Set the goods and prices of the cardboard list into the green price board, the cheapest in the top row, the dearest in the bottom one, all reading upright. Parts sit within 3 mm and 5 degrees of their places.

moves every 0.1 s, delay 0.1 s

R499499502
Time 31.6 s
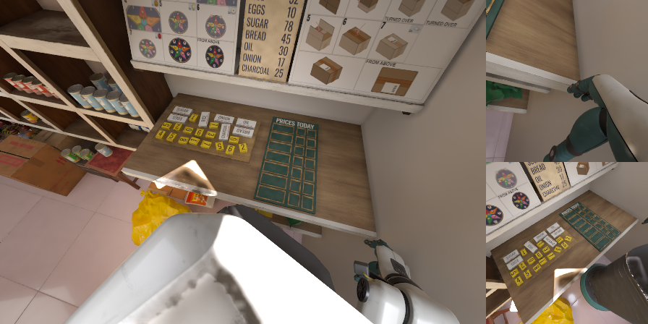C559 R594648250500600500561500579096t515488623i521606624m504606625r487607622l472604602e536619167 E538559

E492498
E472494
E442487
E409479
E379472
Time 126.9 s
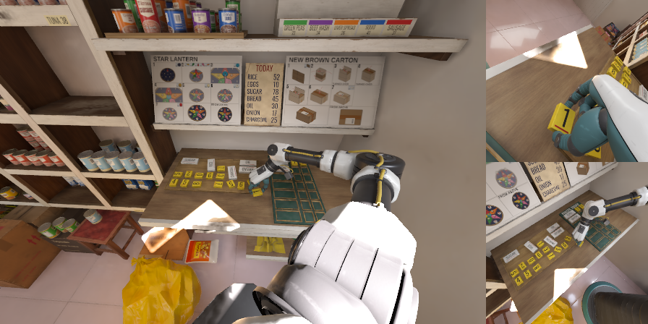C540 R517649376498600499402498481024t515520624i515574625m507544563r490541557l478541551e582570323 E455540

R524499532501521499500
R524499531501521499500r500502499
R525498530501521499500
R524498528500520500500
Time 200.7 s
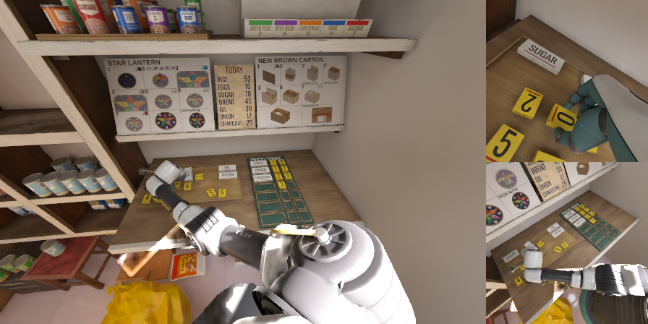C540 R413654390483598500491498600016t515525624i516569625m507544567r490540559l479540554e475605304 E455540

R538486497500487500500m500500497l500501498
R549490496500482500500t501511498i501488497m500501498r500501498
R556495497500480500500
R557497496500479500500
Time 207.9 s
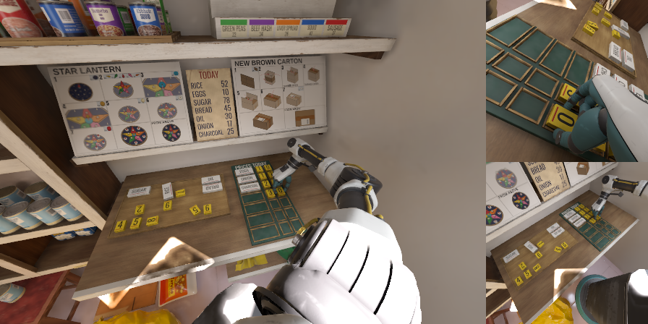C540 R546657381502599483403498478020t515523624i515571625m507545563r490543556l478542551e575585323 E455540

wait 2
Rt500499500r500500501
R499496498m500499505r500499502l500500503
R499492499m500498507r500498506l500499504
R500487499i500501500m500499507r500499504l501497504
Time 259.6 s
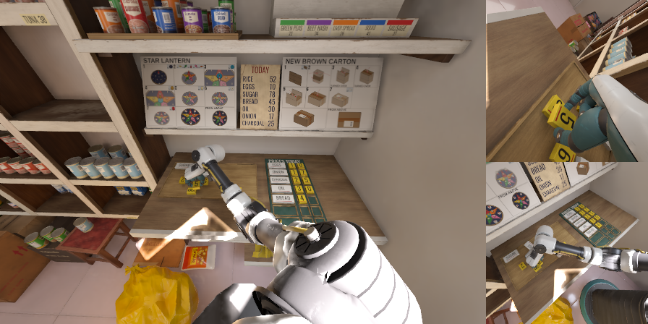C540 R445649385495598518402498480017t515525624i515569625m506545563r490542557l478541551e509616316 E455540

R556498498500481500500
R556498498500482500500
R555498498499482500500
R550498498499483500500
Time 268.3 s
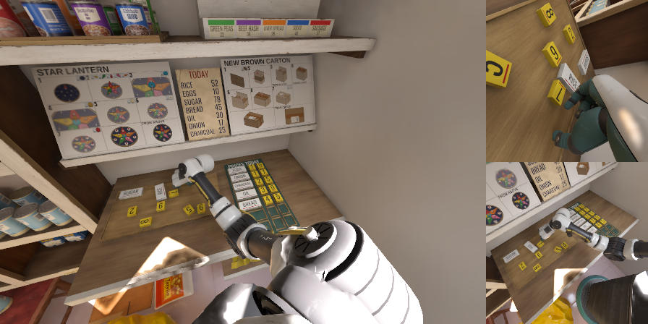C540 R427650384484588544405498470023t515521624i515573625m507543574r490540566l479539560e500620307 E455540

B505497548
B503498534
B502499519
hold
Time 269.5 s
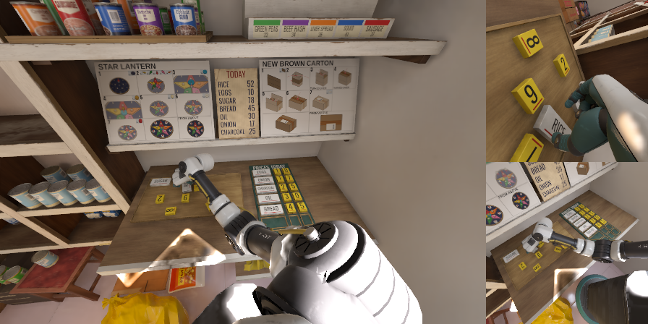C540 R427651388484588544405498470029t515516624i515578625m507543574r490540566l479539560e498617310 E455540

R496509514
R498509505501500500500
R500510499
R500508498
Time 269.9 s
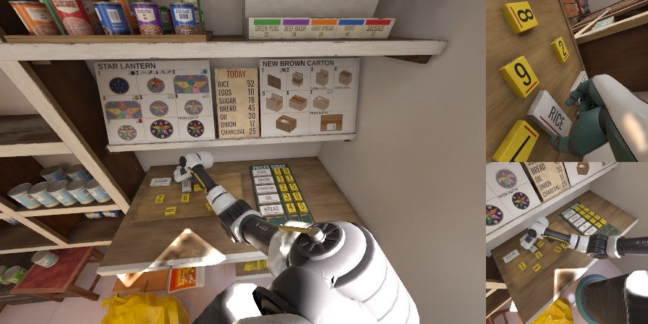C540 R425655394485588544404498471033t515514624i515580625m507543574r490540566l479539560e495611314 E455540

R500507498
R500505498
hold
R500500498
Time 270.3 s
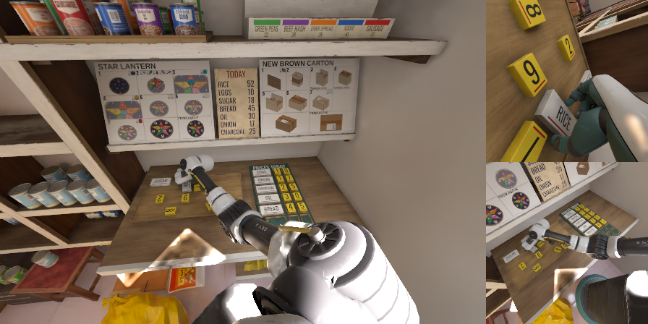C540 R425658394485588545404498471033t515514624i515580625m506543574r490540566l479539560e495611314 E455540

hold
hold
Rt500507500i500495500
hold
Ri500495500
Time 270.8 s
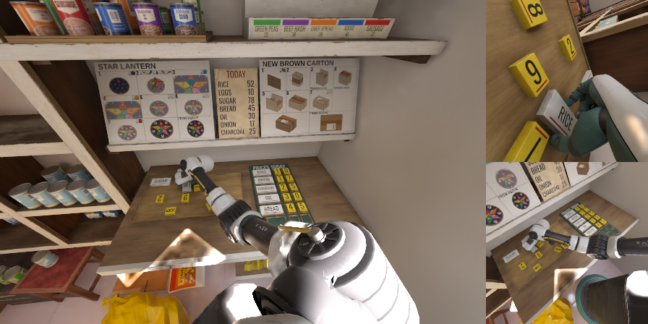C540 R425659394485588545404498471029t515517624i515578625m507543574r490540566l479539560e495611314 E455540

Rt501500500i500498500
Rt501504499i501496499m500500499l500500499
Rt501509499i501492499m500500497r500500497l501500497
R500497499t501512498i501489498
R500494498i501490499m500500497r500500497l501501497
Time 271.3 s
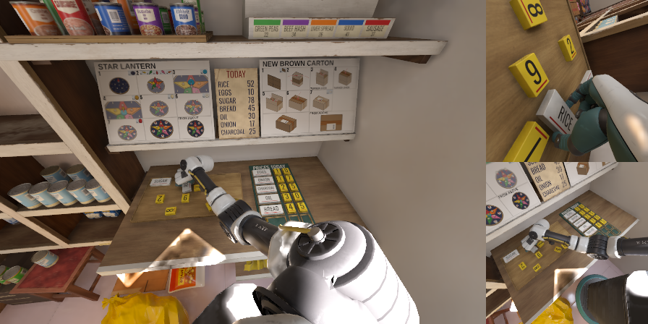C540 R425659394485588545404498471025t515519624i515574625m507543573r490540565l479539559e495611314 E455540

R500489499t501512498i501489498m500500497r500500497l501501497
R500484498m500500497r500500497
R501481497m500500497r500500497l500500498
R502480484m500500497r500500497l500500498
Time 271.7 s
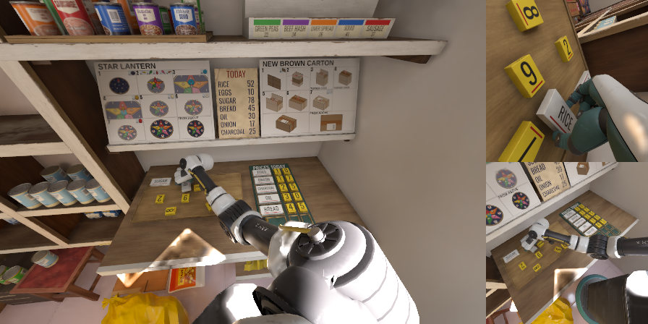C540 R425656394485588545404498471024t515520624i515574625m507543569r490540561l479540555e495612314 E455540

R505482472500501500500
R517488467500508500500m500500497r500501498l500501498
R531493473500515500500
R542498478500520500500
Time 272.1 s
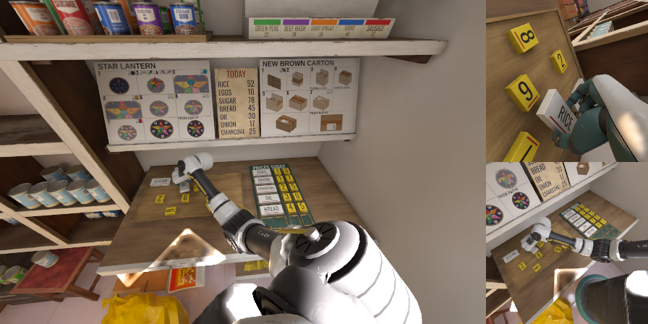C540 R427650386486588545404498474024t515520624i515574625m507543566r490540558l479540553e499619308 E455540

R544498480500521500500m500501498r499501499l500501499
R543498480500522500500
R542498480500522500500
R541499480500522499500m500501500r500501499
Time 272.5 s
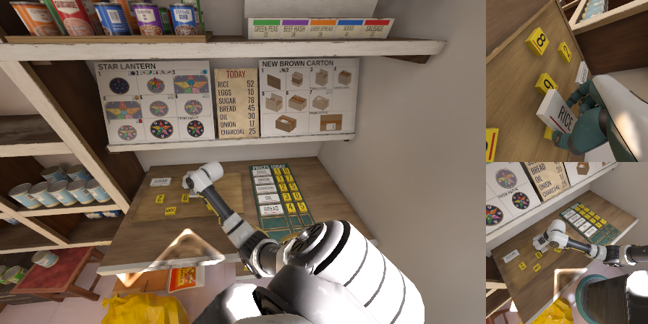C540 R444649379498588547400498500024t515520624i515574625m507544563r490542557l478541551e511629296 E455540

R542499480500521499500
R542499480500521499500
R543499480500521500500
R542499481500522500500
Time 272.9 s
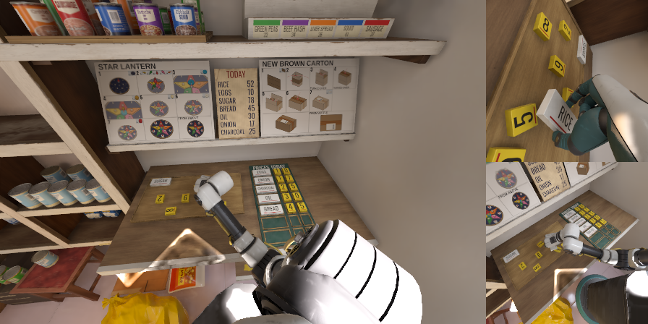C540 R461649372512588546404498528025t515520624i515574625m507545563r490542556l478541551e521634285 E455540

R542499481500522499500
R542498481500521499500
R542499481500521499500
R542499481500521499500
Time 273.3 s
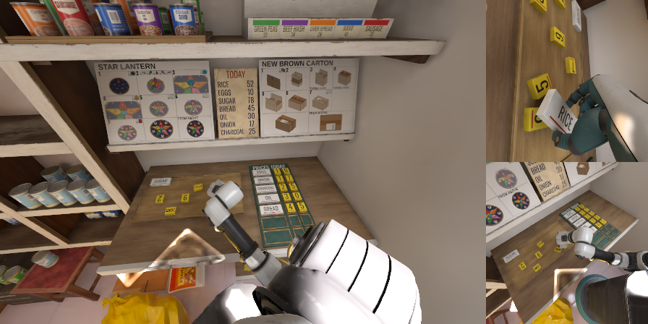C540 R477649364524588541416498554025t515520624i515574625m507545563r490542556l478541551e530637275 E455540

R542499481500522499500
R543498481500522500500
R542499482500521500500
R542499482500521499500
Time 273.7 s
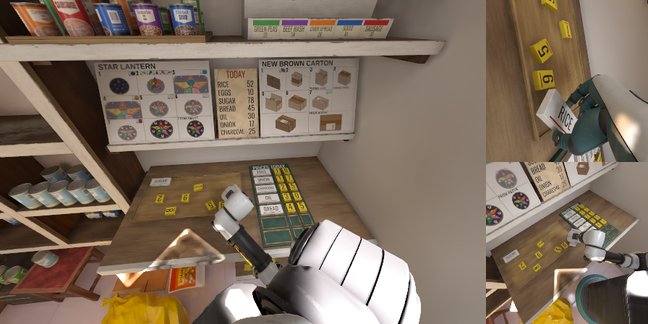C540 R494649357534588532435498576025t515520624i515574625m507545563r490542556l478541551e540636268 E455540

R542499482499522499500
R542498482500522499500
R542499482500522499500
R542499482500521499500
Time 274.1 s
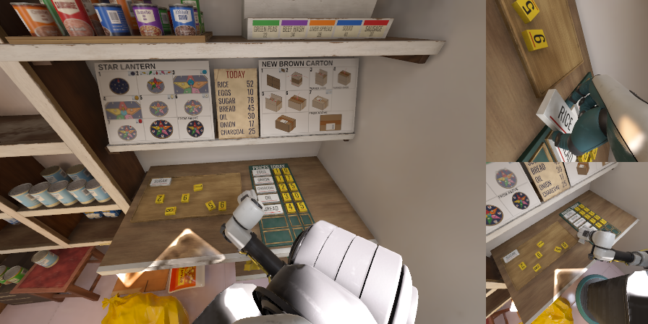C540 R511649350542588521458498591025t515520624i515574625m507545563r490542556l478541551e552634264 E455540

R541499483499520500500
R536499485500518500500
R528499488500515499500
R516499492500509499500
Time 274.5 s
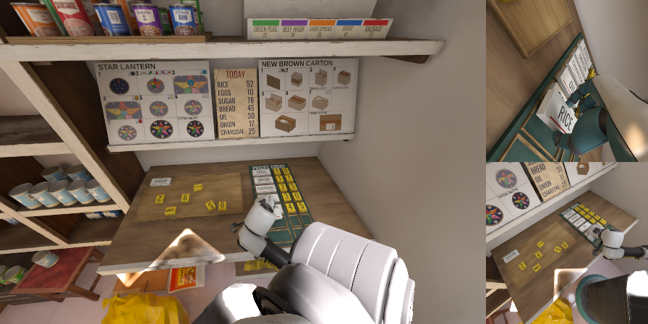C540 R527650343545589510484498599025t515520624i515574625m507545563r490542556l478541551e567627264 E455540

hold
hold
hold
hold
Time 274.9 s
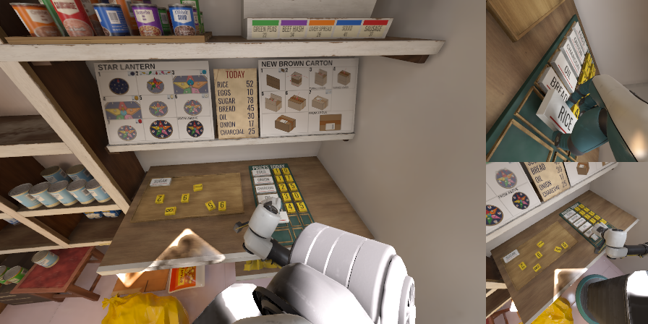C540 R531650341547588506491498600025t515520624i515574625m507545563r490542556l478541551e571624264 E455540

hold
R497499501
R496500501
hold
hold
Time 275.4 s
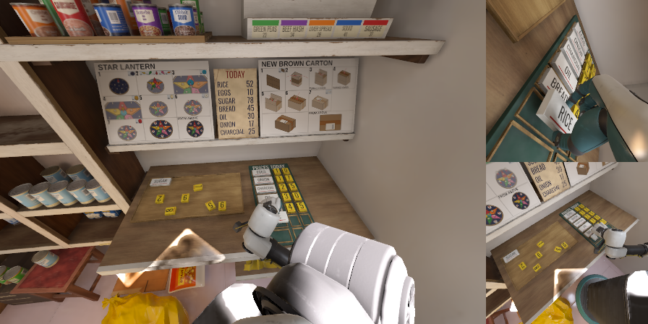C540 R531650341547588506491498600025t515520624i515574625m507545563r490542556l478541551e570625264 E455540

hold
R499503500
R500508499500499500500
R500512499
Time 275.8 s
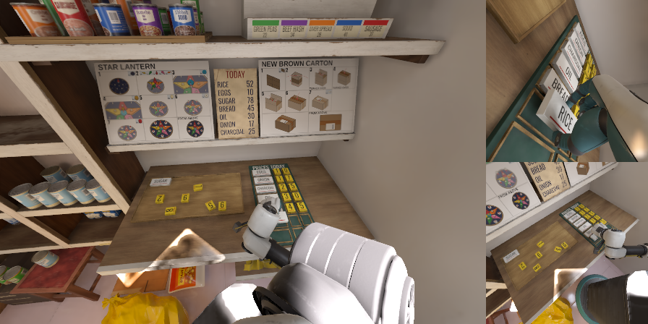C540 R531651341547588506491498600025t515520624i515574625m507545563r490542556l478541551e570625264 E455540

R499512499
R498510500
R498509500
R498507500
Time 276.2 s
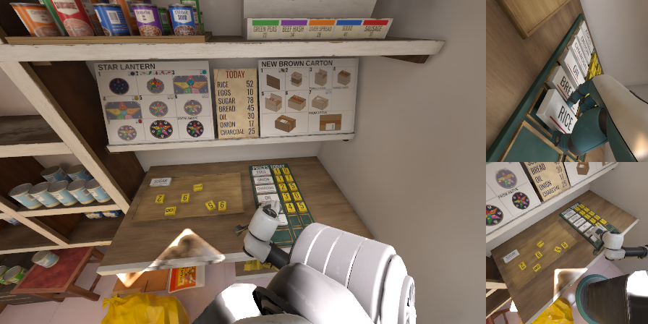C540 R531655341547588506490498600025t515520624i515574625m507545563r490542556l478541551e570625262 E455540

R498506500
hold
hold
hold
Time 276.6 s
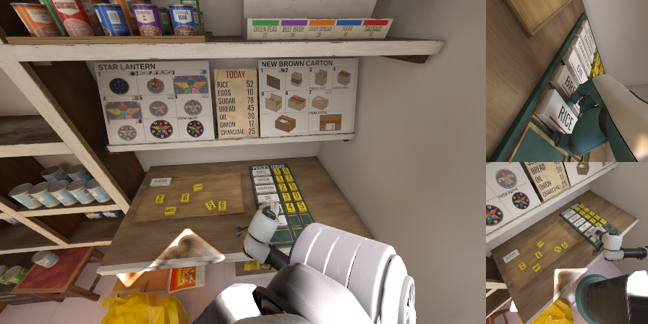C540 R531657341547588506490498600025t514520624i515574625m507545563r490542556l478541551e569626260 E455540

R499500500
hold
Rt500506499i500494499
Rt499500500i500499500
Rt500498500i500502500
Rt500496500i500504500
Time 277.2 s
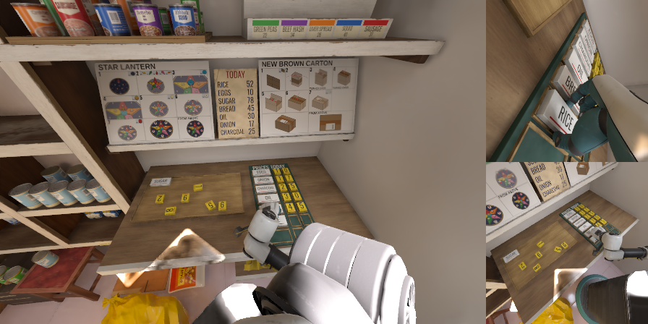C540 R531658341546588506491498600025t514519624i515575625m507545563r490542556l478541551e569626260 E455540

hold
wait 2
Rt501496500
Rt501495500i501504500
hold
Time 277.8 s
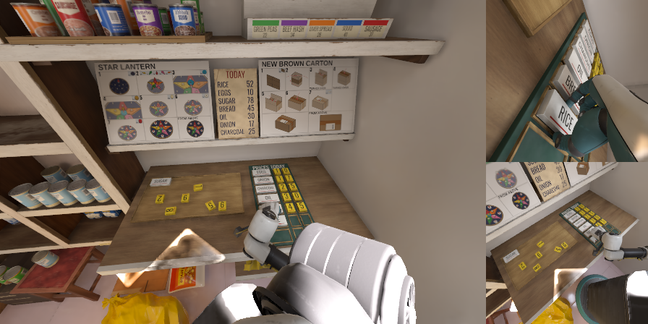C540 R531658341547588506491498600027t514519624i515576625m507545563r490542556l478541551e569625260 E455540

R499497500t501494501
R498493500i500505501
R498488500t501493501
R498484500
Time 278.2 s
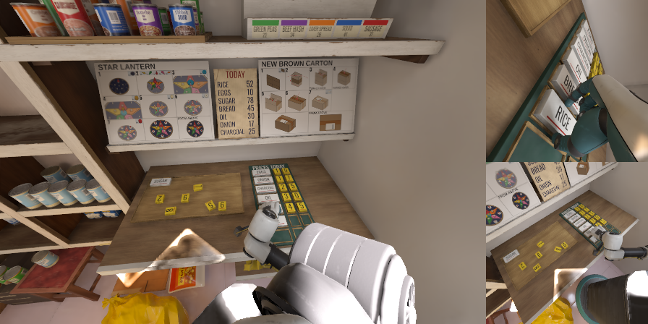C540 R531656341547588506491498600032t515515624i516579625m507545563r490542556l478541551e570625261 E455540

R492482505500497500500t500501500
R481483514500492501500i499499500m500499502r500499501l500499501
R467487523499487502500i500498500m500499505r500497503l501498503
R457491530499484503500m500498507r500498506l500498505
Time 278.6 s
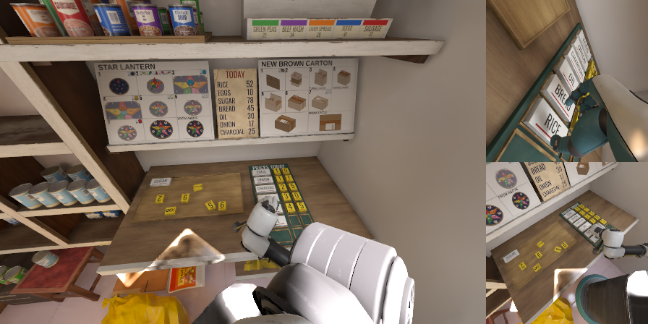C540 R527650344545589509484498599033t515514625i515580626m507544564r490542557l478541552e569626265 E455540

R451494534499482503500m500499507
R449494535499481504500m500500506r500500503l500500502
R449495534499480504500r500500502l501500502
R448495532499479504500r500500502
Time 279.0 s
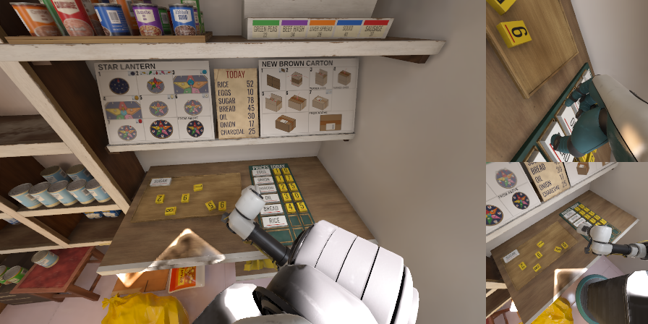C540 R510648357539591517462499592032t515515625i515579626m507543573r490540562l478539556e556632274 E455540

R448496529499479504500r500500502
R447496527498479504500r500500502l500500502
R445497524498479504500r500500502
R444497522498479503500
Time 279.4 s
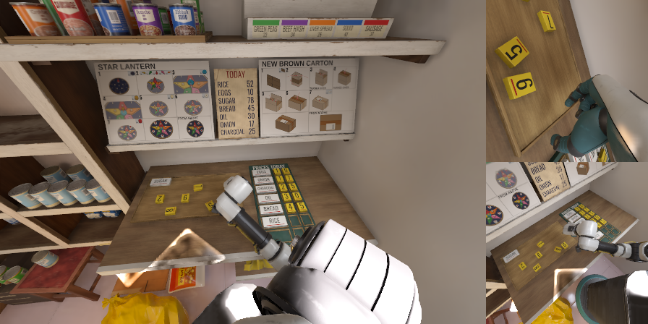C540 R490647369529593524438499579032t515515625i515579626m507544574r490540565l479539558e541634283 E455540

R443497519497479503500
R442498515497479503500
R441499511497478503500
R441499507497478503500
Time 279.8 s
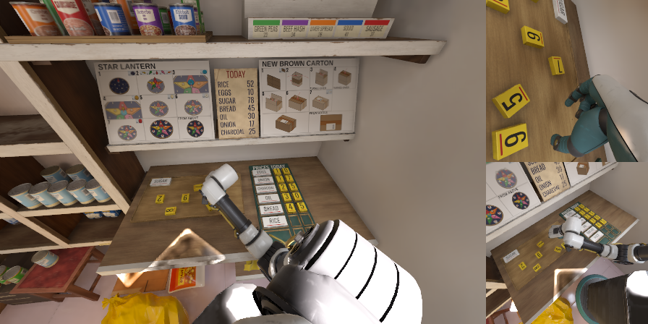C540 R468647376518595527419499559032t515515625i515579626m507544574r490540566l478539559e524633291 E455540

R441499503497479503500
R441500500497479502500
R440501497496479502500
R441500494496479502500
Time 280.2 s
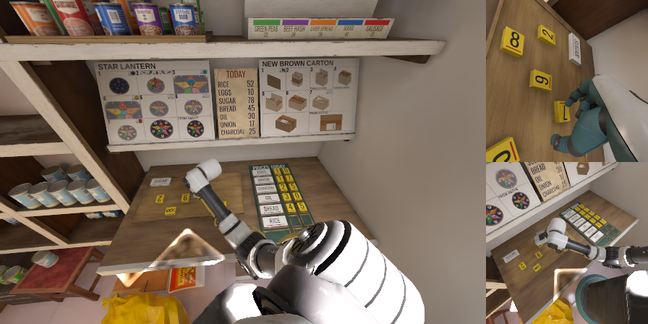C540 R445648378508596526406499534032t515515625i515579626m507544574r490540566l478539559e507628297 E455540

R441500491496480502500
R441501489497480501500
R441501487497480501500
R441501486497480501500
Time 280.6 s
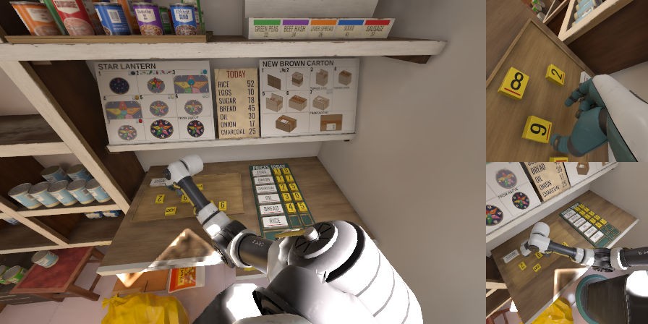C540 R422649375500598522400499507032t515515625i515579626m507544574r490540566l478539559e492619301 E455540

R446501486497482501500
R454500488497485500500
R469500491498490500500
R485499494499495500500
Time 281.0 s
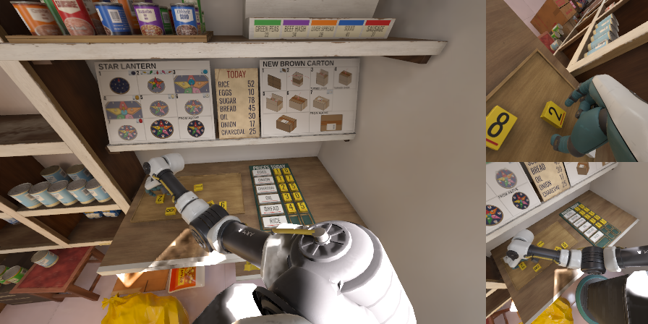C540 R402650371496598517401499485032t515515625i515579626m507544574r490540566l478539559e478606306 E455540

R496499496
hold
hold
hold
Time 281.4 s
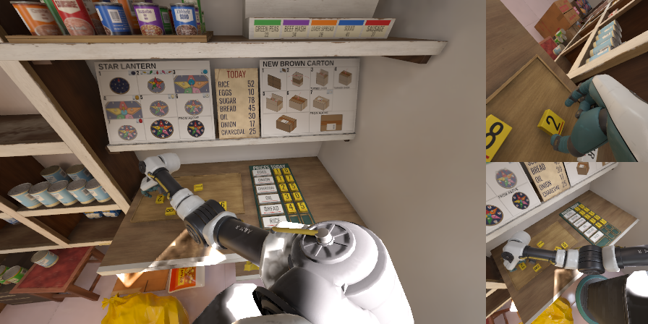C540 R400650370495598517402498482032t515515625i515579626m507544574r490540566l478539559e475602307 E455540

hold
R501498499
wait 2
R501498498
hold
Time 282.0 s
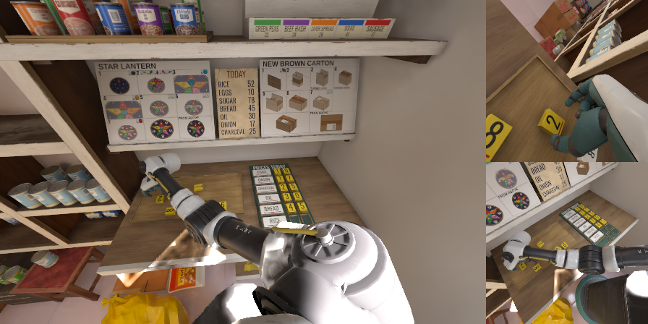C540 R400650370495598517402498482032t515515625i515579626m507544574r490540566l478539559e475602307 E455540

hold
R500501500
R499504501t500505499i500495499r500500499
R499506502500501500500t500504500i500496500r500501500
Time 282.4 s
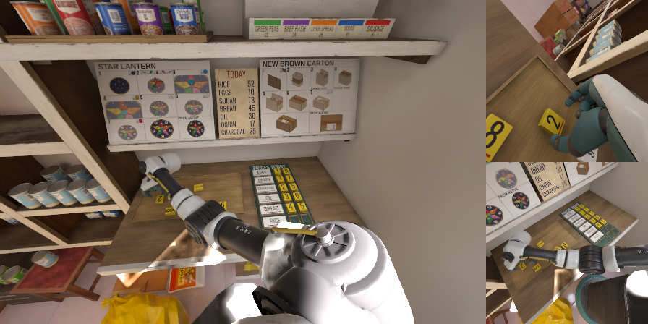C540 R400650370495598517402498482032t515515625i515579626m507544574r490540566l478539559e475602307 E455540

R499507502t500504500i500496500
R500509501t500499500i499500500r500500501
R500510499t500499500
R500509498i500501500
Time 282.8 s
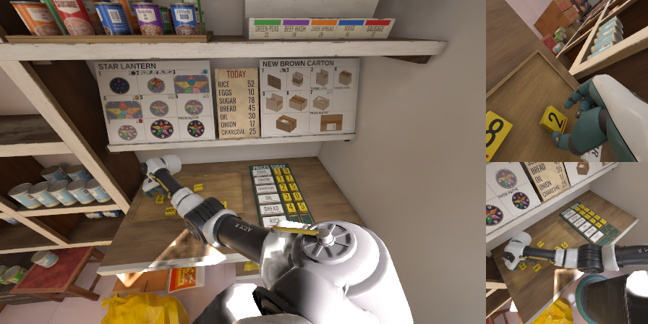C540 R400654371495599517401498483025t515519624i515574625m507544574r490541566l478539559e475600308 E455540

R499508498
R500506498t500501500
R500505499
hold
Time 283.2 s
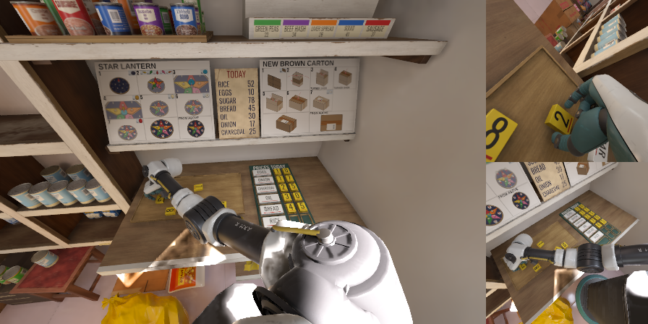C540 R400657371495599517401498483027t515518624i515575625m507544574r490540566l478539559e475599309 E455540

hold
hold
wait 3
R500498497
hold
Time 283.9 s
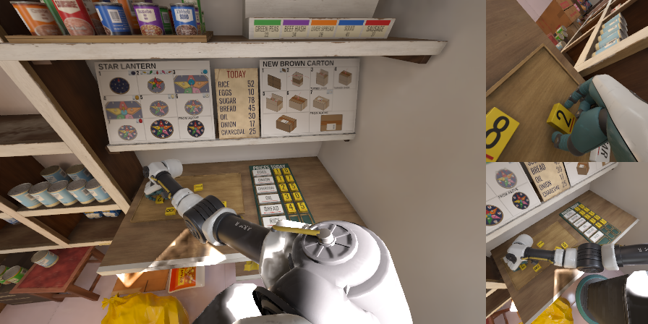C540 R400658371495598517401498483026t515518624i515575625m507544574r490540566l478539559e474599309 E455540

hold
hold
Rt500505500i500495500
hold
Ri500495500
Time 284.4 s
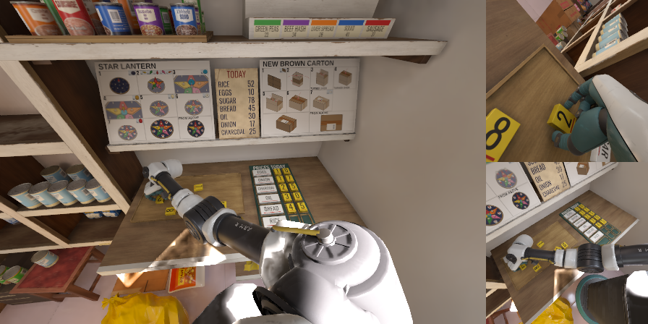C540 R400659371495598517401498483022t515521624i515573625m507544574r490540566l478539559e475600309 E455540

Rt500504500i500495500
Rt500504500
Rt500501500i500498500
Rt500505499i501494499m500500499r500500499
Rt500509498i501490498m500500497r500500497l501500497
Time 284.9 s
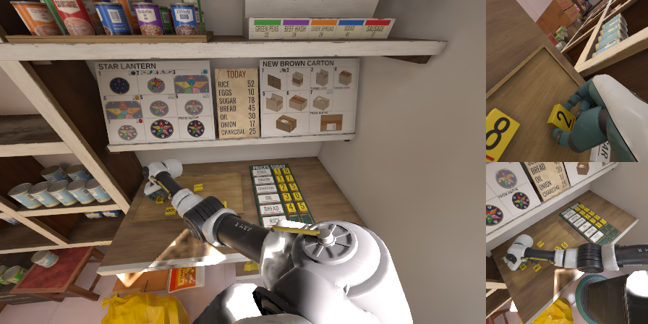C540 R400658371495598517401498483018t515523625i515570626m507543574r490540566l478539559e475600309 E455540

Rt500511497i501489497
R501494498t501513497i501487497m500500497r500500497
R501489498m500500497r500500497l501501498
R501484498m500500497r500500497l501501498
